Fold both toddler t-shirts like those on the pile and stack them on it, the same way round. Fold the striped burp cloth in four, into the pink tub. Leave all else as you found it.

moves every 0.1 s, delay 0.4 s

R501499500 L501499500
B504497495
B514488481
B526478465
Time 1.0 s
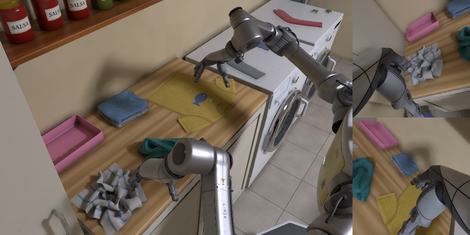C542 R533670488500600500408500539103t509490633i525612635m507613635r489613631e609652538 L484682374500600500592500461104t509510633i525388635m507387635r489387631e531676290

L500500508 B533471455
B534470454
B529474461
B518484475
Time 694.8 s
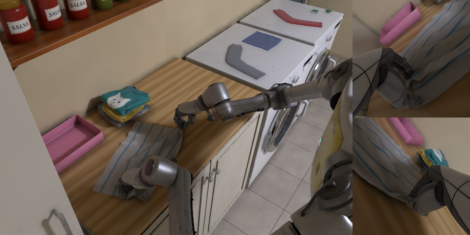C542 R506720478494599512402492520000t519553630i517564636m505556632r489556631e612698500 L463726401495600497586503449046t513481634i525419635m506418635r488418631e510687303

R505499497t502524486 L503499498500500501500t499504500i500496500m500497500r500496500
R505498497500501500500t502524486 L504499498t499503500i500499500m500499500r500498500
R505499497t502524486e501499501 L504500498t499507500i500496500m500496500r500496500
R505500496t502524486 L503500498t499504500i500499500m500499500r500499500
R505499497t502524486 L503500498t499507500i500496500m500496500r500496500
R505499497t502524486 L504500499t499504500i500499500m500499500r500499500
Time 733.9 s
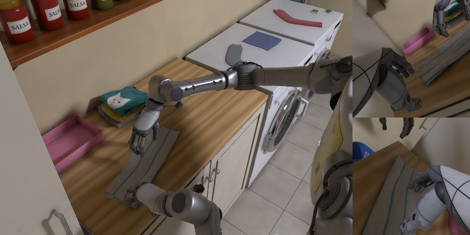C542 R471712443498600498445498417080t511502634i525599636m506599636r489600631e567668495 L474708377474595517579531447059t513487634i525411635m507411635r488411631e530687271

R500509496500496500500
R500510496501496500500
R500510497501496500500
R501509498500496500500
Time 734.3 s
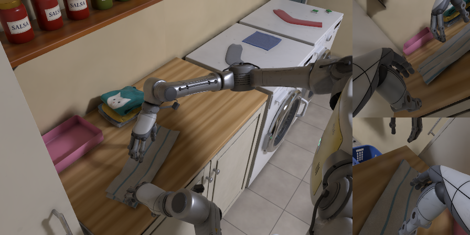C542 R470714441499600498454498411098t509494634i525609636m507608636r488609631e563667491 L474708377474595517579531447059t513487634i525411635m507411635r488411631e530687271

R501505499500497500500
hold
hold
R502499501
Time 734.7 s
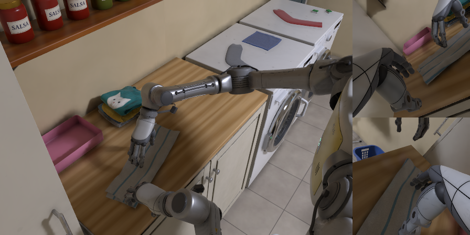C542 R470718439500600499460499409099t509494634i525609636m507609636r488609631e562668488 L474708377474595517579531447059t513487634i525411635m507411635r488411631e530687271

hold
hold
L501499501
R502499501
hold
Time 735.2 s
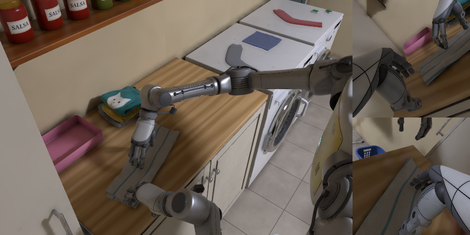C542 R470719439500600499461499408099t509494634i525609636m507609636r488609631e561668487 L474708377474595517579531447059t513487634i525411635m507411635r488411631e530687271

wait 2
R501504499
R500509498499500501500
R500511498
R501509499
R501507500
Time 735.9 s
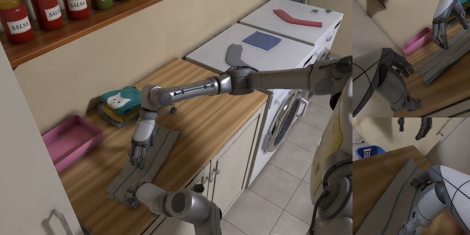C542 R470719439500600499461499408099t509494634i525609636m507609636r488609631e561668487 L474708377474595517579531447059t513487634i525411635m507411635r488411631e529687271

R501505500
R501504500
R502503500
R502502500
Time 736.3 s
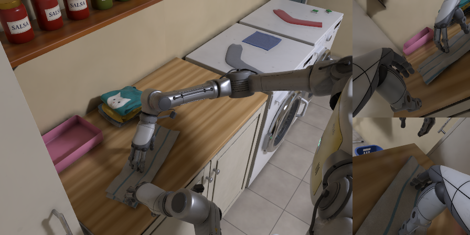C542 R470724438499600498461498408099t509494634i525609636m507609636r488609631e561670486 L474708377474595517579531447059t513487634i525411635m507411635r488411631e529687271

hold
hold
R502502501499500500500
Rt500501500i500499500m500499500r500498500
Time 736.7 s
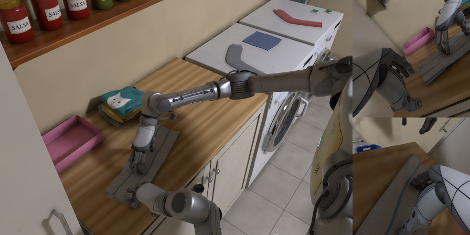C542 R469726438499600498461498408099t509494634i525609636m507609636r488609631e561671485 L474708377474595517579531447059t513487634i525411635m507411635r488411631e529687271

R502502500t500504501i500498501r500496500
Rt500516502i499492502m500496500r500495500
Rt501528502i499485502m500492500
Rt501537501i499482502m500490500
Rt501538497i499482500m500490500r500498500
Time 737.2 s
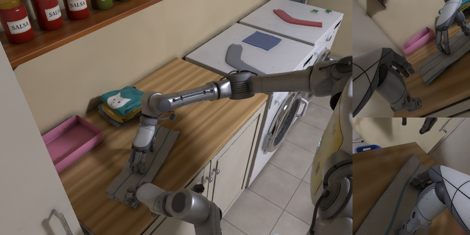C542 R469726438499600498462498408099t509493634i525608636m506608636r488608631e561671485 L474708377474595517579531447059t513487634i525411635m507411635r488411631e529687271

Rt501530495i499486499m500491500r500496500
R501505500t501523493i500482496m500485499r500494500
Rt500514493i500485496m500483498r500493500
R502503502499500500500t497499499i500493498m500492499r500496500
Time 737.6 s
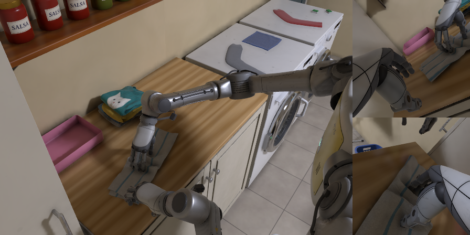C542 R470726438499600499461498408064t513516636i524592638m506599635r488604631e561671485 L475708377474595517579531447059t513487634i525411635m507411635r488411631e529687271

Rt496487503i501500500m500496500r500488500
Rt495476505i501509501m500503501r500489500
Rt497484503i501505501m500498501r500487500
Rt497482502i501508501m500502501r500496500
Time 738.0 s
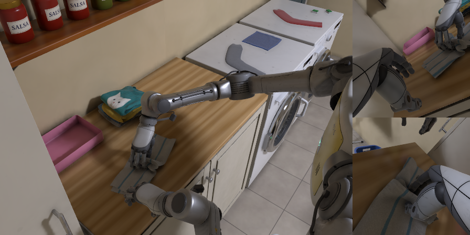C542 R469727438499600497462497408017t518544629i524574634m506581634r489597631e561672485 L474708377474595517579531447059t513487634i525411635m507411635r488411631e529687271

Ri500502500m500499500r500497500
R502503502t497483501i500504500m500504500r500503500
R502503502499500501500t497481501i500506500m500507500r500506500
Rt497479500i500508500m500509500r500509500
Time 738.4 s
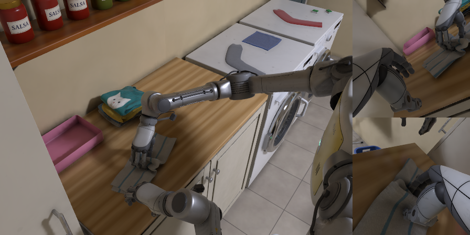C542 R469726438499600497462497408037t515528633i525580635m506581635r489583631e561672485 L474708377474595517579531447059t513487634i525411635m507411635r488411631e529687271

Rt497482499r500506500
Rt498487499
Rt499493499
Rt500508501i500495500m500497500r500498500 L501499501
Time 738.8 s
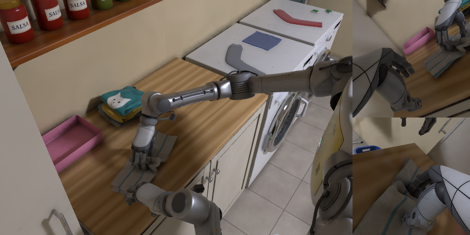C542 R469726437498600497462496408057t512513634i525587636m506587635r489587631e561672485 L474708377474595517579531447059t513487634i525411635m507411635r488411631e529687271

Rt501525500i499488499m500493499r500494500
R502502501500500500500t501523500i499491499m500495499r500495500
R502502499501500499500t500512500i500501500m500502500r500501500
R501502498t499495500i501512501m500508501r500508500
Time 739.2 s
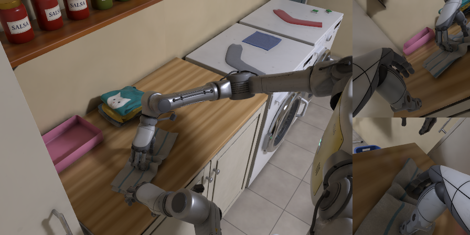C542 R469726438498600497462497408074t510500633i525591635m506591635r489591631e561672485 L474708377474595517579531447059t513487634i525411635m507411635r488411631e529687271

R500501497t498486500i501517501m500512501r500512500
R500501497t499497500i501504500m500500501r500500499
R500501497500500500500t499496499i500502499m500499500r500499500
R500501497t499497500i500502499m500501500r500501500
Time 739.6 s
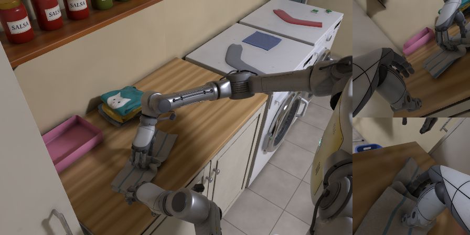C542 R469726438499600499462499408053t513516634i524584635m506588635r489588631e561671485 L474708377474595517579531447059t513487634i525411635m507411635r488411631e529687271

R500501497t499492500i500507500m500508500r500507500
R500501497t499497500i500502500m500505500r500502500
R500501497t499495499i500503500m500507500r500503500
R500501497t499493499i500505500m500509500r500506500
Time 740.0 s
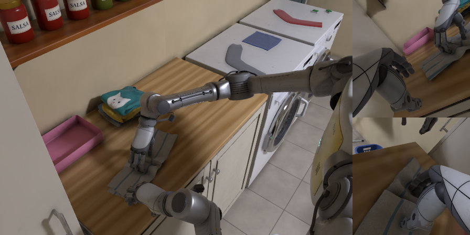C542 R469726436500600499462499408068t512508634i525593635m506592635r489593631e560671484 L474708377474595517579531447059t513487634i525411635m507411635r488411631e529687271

Rt498489499i500509500m500514500r500509500
Rt498487499i500509501m500517500r500510500
Rt499493500i500506500m500514499r500507500
Rt500500501m500509499
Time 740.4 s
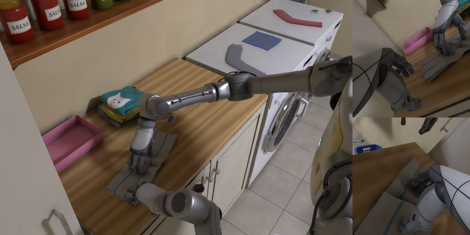C542 R468726435500600499461499408080t511501633i525598635m506598635r489598631e559671483 L474708377474595517579531447059t513487634i525411635m507411635r488411631e529687271

Rt500504501i500502499
R502500501t500509502i500501500m500496501r500497500
Rt500514503i500498501m500491502
Rt500517503i500495501m500490501
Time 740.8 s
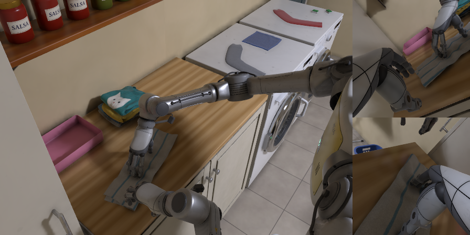C542 R468727434499600499462499408103t509489633i525609636m507616634r488610631e559671482 L474708377474595517579531447059t513487634i525411635m507411635r488411631e529687271

Rt500514502m500494501
Rt499510501r500499500
Rt499505500m500499500r500498500
Rt499500499i500501500
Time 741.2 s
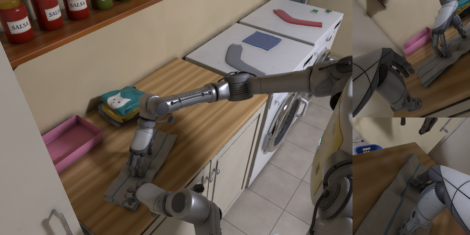C542 R468726435500600499462499408096t510497635i525607636m506612635r488607631e559671482 L474708377474595517579531447059t513487634i525411635m507411635r488411631e529687271

Rt499496499i500503500m500501500
R502498500t499496499m500501500r500499500
R502494500t499496499i500502499
R501490501t499497499r500499500
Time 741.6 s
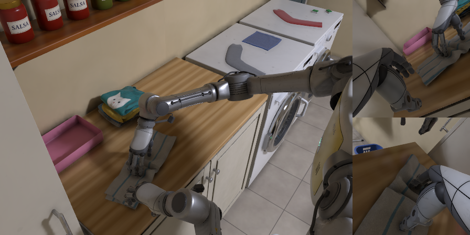C542 R468726435500600500462499408085t511504636i525604637m506608636r488606631e559671482 L474708377474595517579531447059t513487634i525411635m507411635r488411631e529687271

R502488501t499492499i500505499m500501500r500505500
R502490500
R501493500t500498500i500508498m500500499r500502500
Rt500502500i500502499m500498500
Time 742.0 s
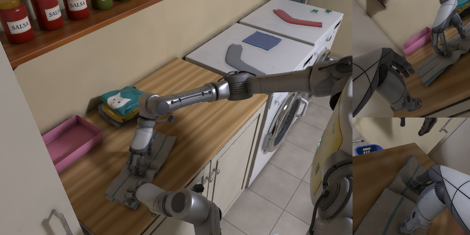C542 R468725434500600499462499408090t510500635i525604637m506609636r488605631e559671483 L474708377474595517579531447059t513487634i525411635m507411635r488411631e529687271

R501497501t501503500i500499499m500497500r500497500
Rt501503499i500497499m500495500r500497500
Rt501503500i500496500r500496500
Rt501504500i500495500m500495500r500496500
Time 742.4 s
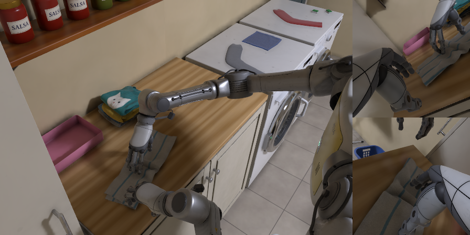C542 R468722434500600499462499408099t509494634i525610636m506609635r488609631e559669483 L474708377474595517579531447059t513487634i525411635m507411635r488411631e529687271

R502499501t500507501i500495501m500498500r500494500
Rt500500499i501500500r500499500
R502498501499500501500t500501500i500498500m500497500r500498500
R501498501t500503500i500497500m500495500r500495500
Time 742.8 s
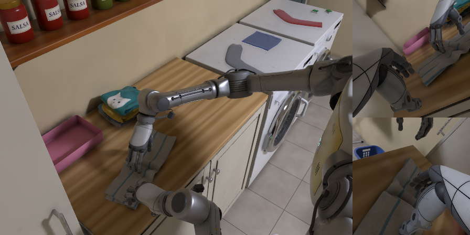C542 R468721435500600499462499408090t510498634i525605635m506604635r489604631e559669484 L474708377474595517579531447059t513487634i525411635m507411635r488411631e529687271

R501499502t501505500i500496500m500495500r500495500
Ri500496500m500495500r500495500
R502499501t501504500i500496500m500495500r500495500
Rt501505500i500496500m500495500r500495500
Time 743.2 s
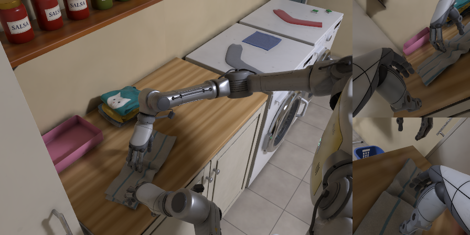C542 R468721435499600498462498408084t510501634i525601636m506601635r489601631e559669484 L474708377474595517579531447059t513487634i525411635m507411635r488411631e529687271

R502498502i500496500m500495500r500495500
Rt501504500i500496500m500495500r500495500
R501499502499500500500t501504500i500496500m500495500r500496500
Rt501505500i500496500m500495500r500496500
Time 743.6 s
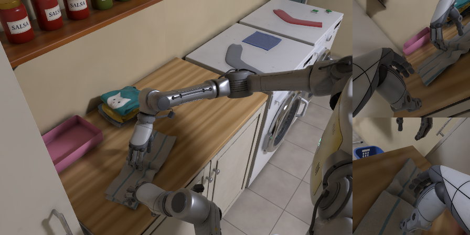C542 R468721435499600498462498408072t511507634i525596636m506594635r489593631e559669484 L474708377474595517579531447059t513487634i525411635m507411635r488411631e529687271

Rt501504500i500496500m500496500r500497500
R502499501t501504500i500496500
Rt500501500i500499500
Rt500509499i500495499m500497499
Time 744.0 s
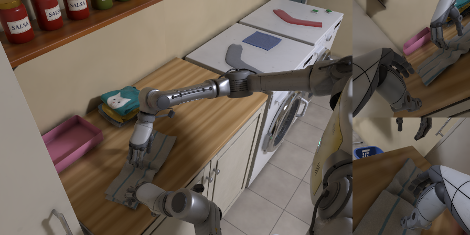C542 R468721436499600498462497408061t512512634i525591636m506588635r489588631e560669484 L474708377474595517579531447059t513487634i525411635m507411635r488411631e529687271

Rt500499500i500499500m501500500
Rt500501500i500499500m500499500r500499500
R501501499i500499500
R501504498t500502500r500497500
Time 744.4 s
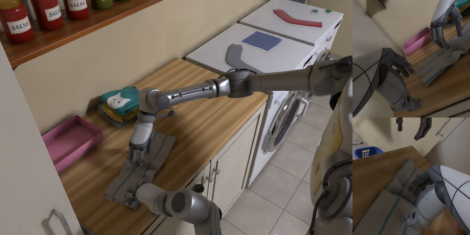C542 R468721436499600497462497408053t513516634i525587636m506585635r489585631e560669484 L474708377474595517579531447059t513487634i525411635m507411635r488411631e529687271

R501507498t501511499i500494500m500497500r500497500e498500497
R501507498t500501500i500498500m500498500r500498500
R501506499t500503500i500498500r500499500
R501506500t499496501
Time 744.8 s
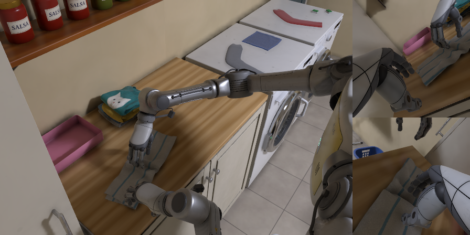C542 R468721436499600497462497408049t513518634i525585635m506583635r489585631e560669484 L474708377474595517579531447059t513487634i525411635m507411635r488411631e529687271

R501506501
R502505500
R502503500
Rt500501500r500499500
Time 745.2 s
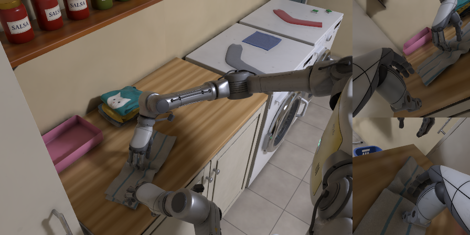C542 R468725435499600497462497408042t514523634i525581635m506581635r489582631e559670483 L474708377474595517579531447059t513487634i525411635m507411635r488411631e529687271

Rt500502500i500499500r500496500
Rt501511498i500494499m500497499r500494500
Rt502523495i499488498m500494499
Rt504536488i498481495m500490497
